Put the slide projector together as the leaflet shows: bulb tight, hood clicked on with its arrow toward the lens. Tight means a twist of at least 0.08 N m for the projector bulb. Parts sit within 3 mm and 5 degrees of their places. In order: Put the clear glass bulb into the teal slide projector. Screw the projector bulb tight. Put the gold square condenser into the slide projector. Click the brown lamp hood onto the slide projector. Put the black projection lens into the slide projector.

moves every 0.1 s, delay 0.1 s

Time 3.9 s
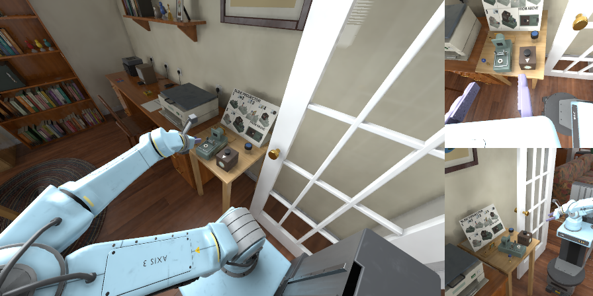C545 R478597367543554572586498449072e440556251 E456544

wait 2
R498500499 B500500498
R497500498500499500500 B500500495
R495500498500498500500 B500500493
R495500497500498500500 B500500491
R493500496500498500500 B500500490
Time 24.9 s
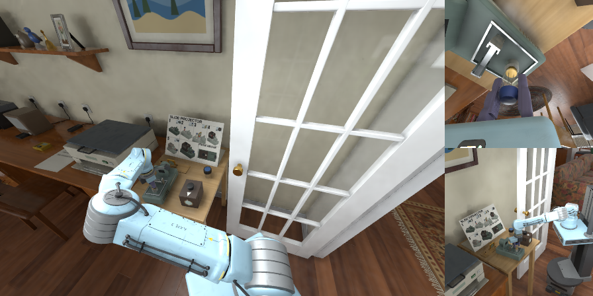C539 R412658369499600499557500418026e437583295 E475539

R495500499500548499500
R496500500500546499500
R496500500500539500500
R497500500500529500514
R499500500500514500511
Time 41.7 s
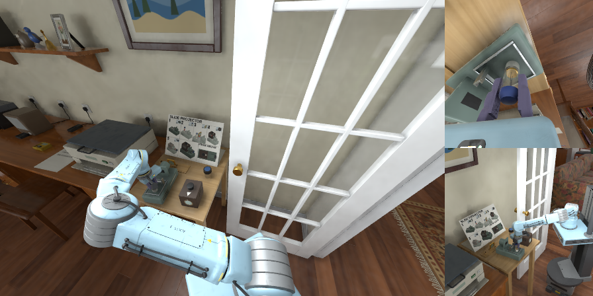C539 R408659369499600500450500413026e435586294 E475539

R498500496
hold
hold
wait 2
R500498500
R500495500
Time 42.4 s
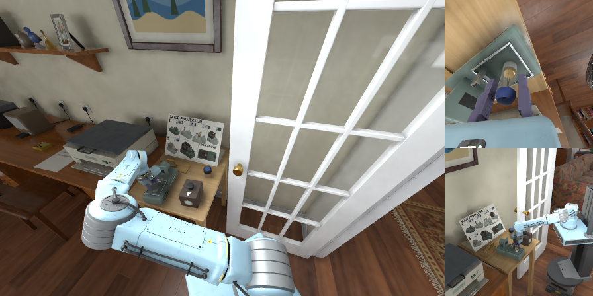C539 R408659368499600500450500413037e435586293 E475539

R500488500
R500481500
R500472501
R500466502500499501494
R501460507501499502500
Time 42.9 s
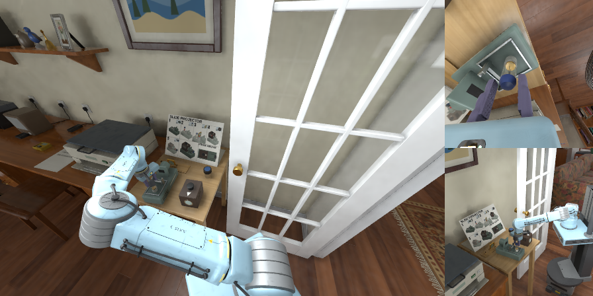C539 R408648368498600501450500413037e438579293 E475539

R501457513502499504492e513475508
R502456522503498507500e515475514
R504459530504497510500e516478518
R505467540506496513500
R506477547507495516500
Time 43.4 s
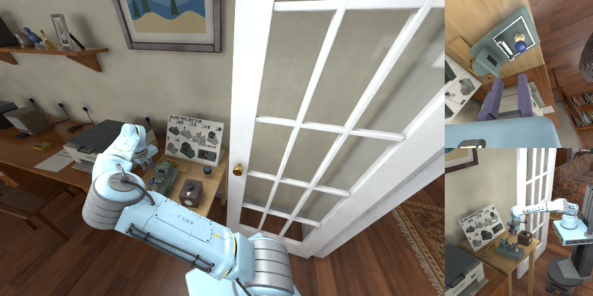C539 R409626379486599506454499411027e446568301 E475539

R507489552507495517500
R507501553507495518500
R506514551508495518500
R506523549508495517500
R506533544507495515500
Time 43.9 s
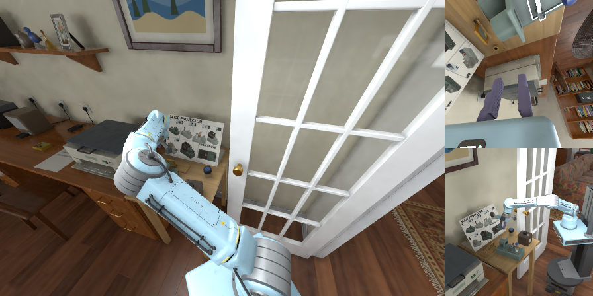C539 R413625407455588516464498407027e452571321 E475539

R506541538505496513500
R505548530504497511500
R503551524504498509500
R502551517503499507500
R502549512502499505500
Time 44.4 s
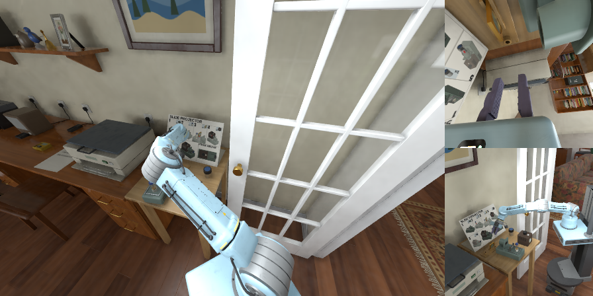C539 R415647424437575519470500405027e455587337 E475539

R502540508
R501529504501500502500
R500516501
R500508500
hold
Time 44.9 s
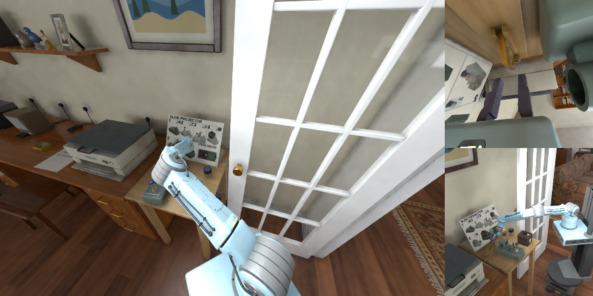C539 R416663427434572520471500404027e455596341 E475539

hold
R500500500
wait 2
R499502501
R498505502500500500496
R497512503
R495516505500500500495
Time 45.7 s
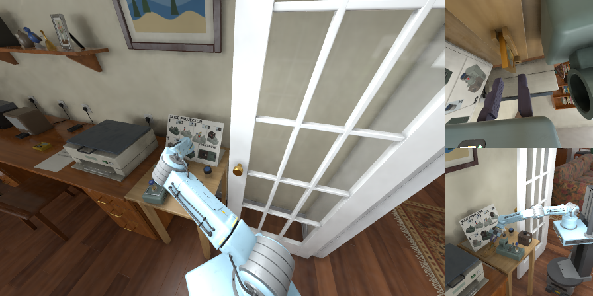C539 R415665428434572520471500404024e455597342 E475539

R494517506
R495514506
R498508504
R499504502
hold
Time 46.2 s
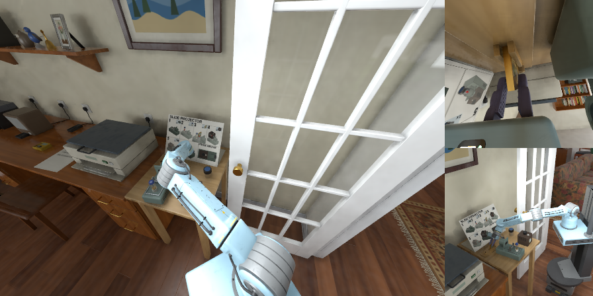C539 R413672430434572520471500404019e456605345 E475539

hold
R500500500500500500481
hold
hold
hold
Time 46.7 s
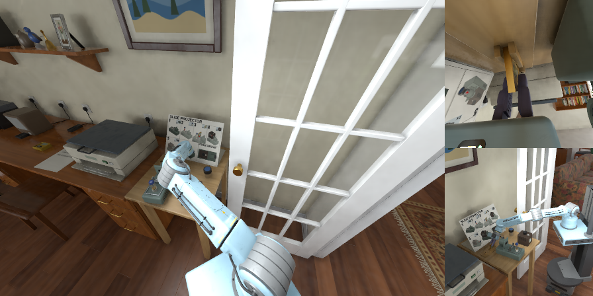C539 R413672430434572520471500404008e456605345 E475539

hold
hold
R500499500
R500496500
R500490500
R500483499
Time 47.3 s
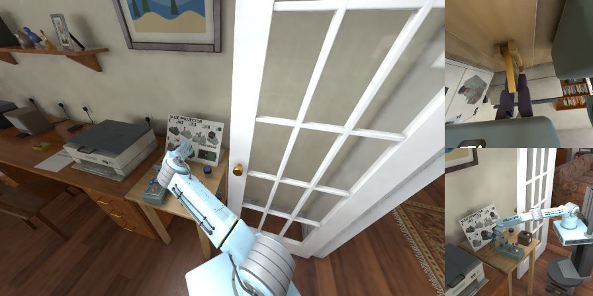C539 R413670430434572520471500404007e456603345 E475539

R500472497
R499462494e500471492
R499455489500499500500e500464487
R498452483
R497452474500498500500
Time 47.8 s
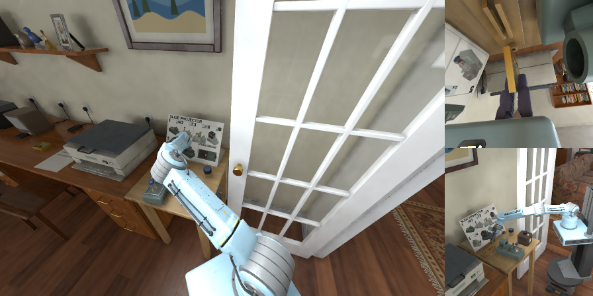C539 R413653427433572520472500404007e456592341 E475539

R497455466500496500500
R497463458500496499500
R496472452499496499500
R495485447500495500500
R495497446500494500500
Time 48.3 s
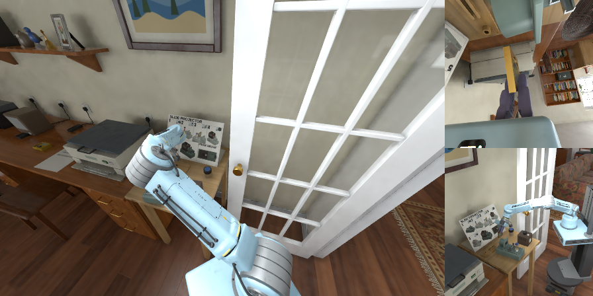C539 R411632405433572516477500403007e453571323 E475539

R495511450500495499500
R496520459500496499500
R498524472
R499522483500498500500
R499515491
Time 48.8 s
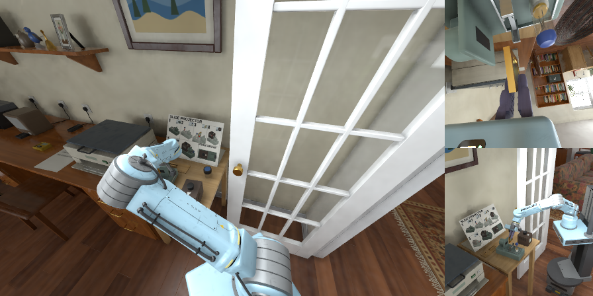C539 R409640384432572512484501401007e449565306 E475539

R500507497
hold
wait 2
R500500500
R500502500
R500503500499500500500
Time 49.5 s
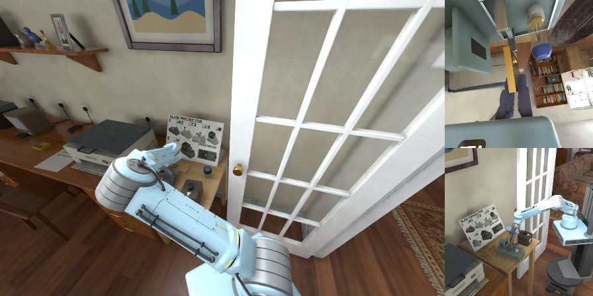C539 R409644382432572511485501401007e447567305 E475539

R500504501
R501505501499500501500
R500506501
R500505501
R500505500
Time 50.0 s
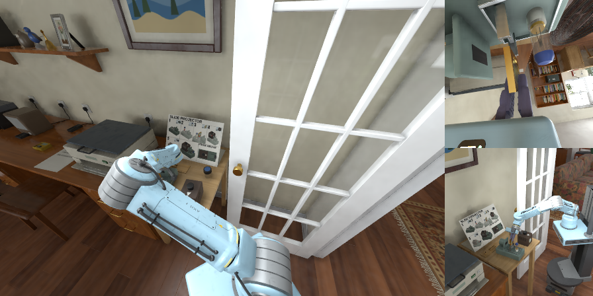C539 R409646383431572510485499401007e447569307 E475539

R501505500
R501506500
R500506500
R500505500
R500505500
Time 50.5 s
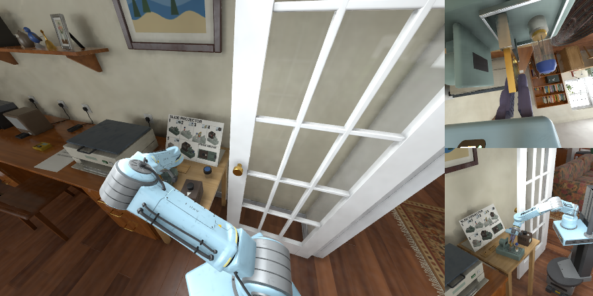C539 R409649383431572510485499401007e446570308 E475539

R500505500
R500505500
R500505500
R500506500
R500506500
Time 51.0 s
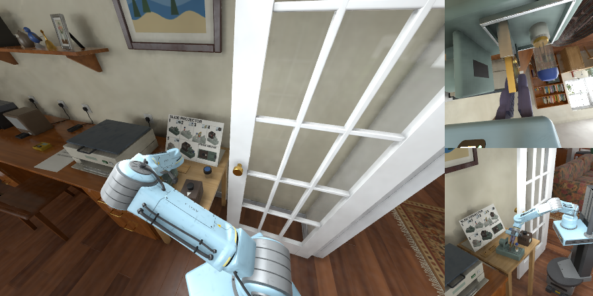C539 R409652383431572510485499401007e445572308 E475539

R500505500
R500505500
R500505500
R500505500
R500505499
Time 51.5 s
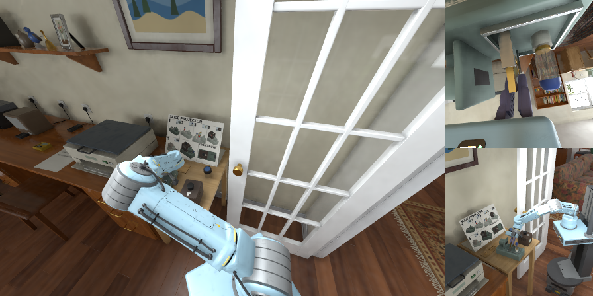C539 R409655383431572510485499401007e445574309 E475539

R500505499
R500500500
hold
hold
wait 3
R500500498500500500514
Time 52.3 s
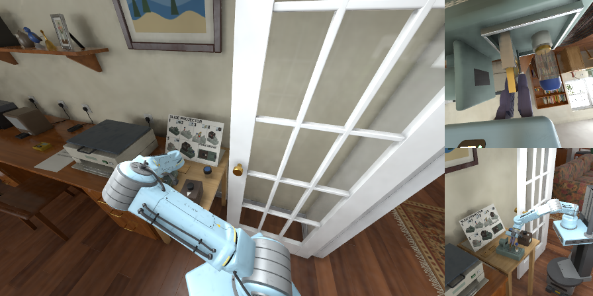C539 R409655383431572510485499401007e445574309 E475539

R500500496500501500508
hold
hold
hold
hold
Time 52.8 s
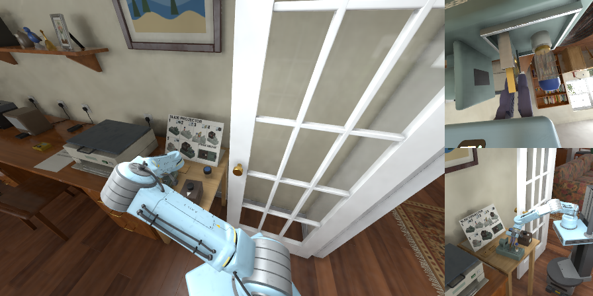C539 R409655382431572511484500401013e445574308 E475539

hold
hold
hold
R500498500
R501496500
R504490500
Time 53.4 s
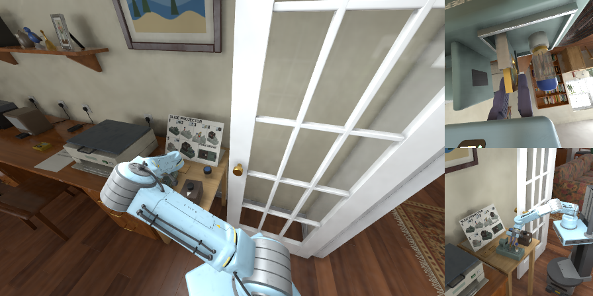C539 R409655382431572510484499401015e445573308 E475539

R507483499500499500515
R511479497501495499500
R516478496503491497534
R523484494505484493500
R530491491508477490517
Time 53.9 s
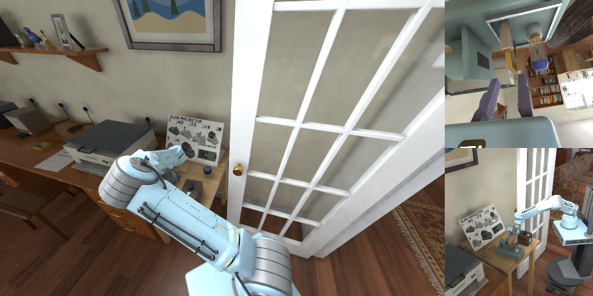C539 R415645381433574506494503400046e449565307 E475539

R535497490510471488500
R539500489511467486500
R540503489511465486500
R541504489512465486500
R541504490512465485500
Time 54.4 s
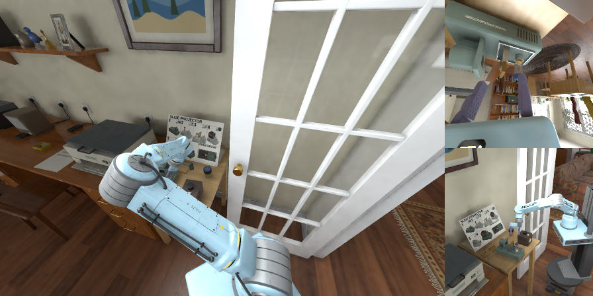C539 R433644375452587491546516413056e449565306 E475539

R540504490512465485500
R541505491511465485500
R541505492511466486500
R537508493511469487500e482528482
R531510493510472488500e482531483
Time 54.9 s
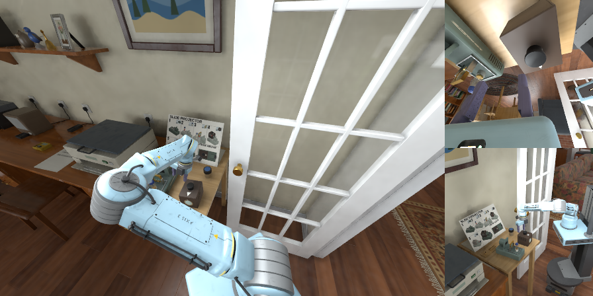C539 R458646370486599492594510468056e440576297 E475539

R523511495507480491500e486526487
R515510498504488494500
R508507499502494497500
R502504500
hold
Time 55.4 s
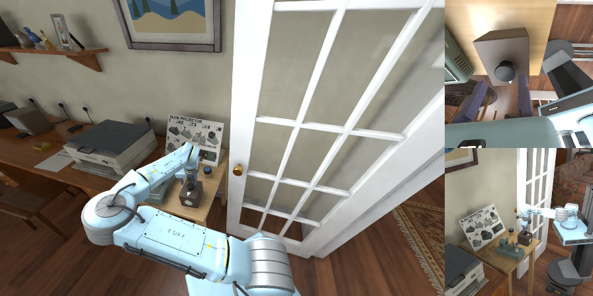C539 R467651368499600500600501495056e436584294 E475539

hold
hold
R500502500
R500505500500499500495
R499511500e500500502
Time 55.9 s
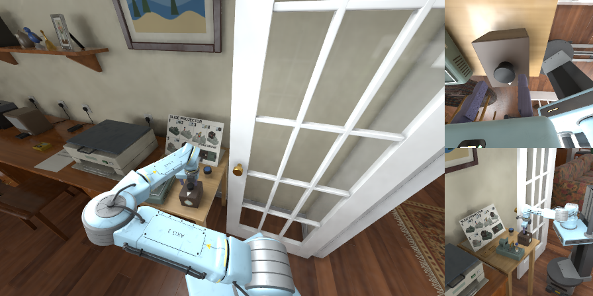C539 R467652368500600500600500496054e436585294 E475539

R497516500500500500493e501498503
R496516500e500501502
R496513500e499505501
R497508500
R498503500
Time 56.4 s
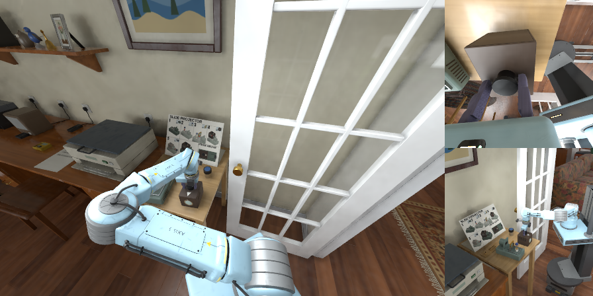C539 R465659368500600500600500496047e436586295 E475539

R499501500
R500500500500500500480
R500500500
hold
hold
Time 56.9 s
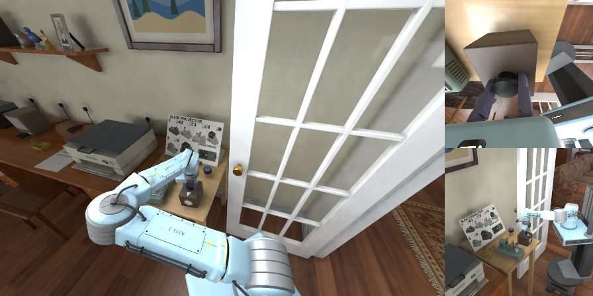C539 R465660368500600500600500496037e436586295 E475539

hold
hold
R500498500
R500495500
R498486501500497500500
R496476501500493500500
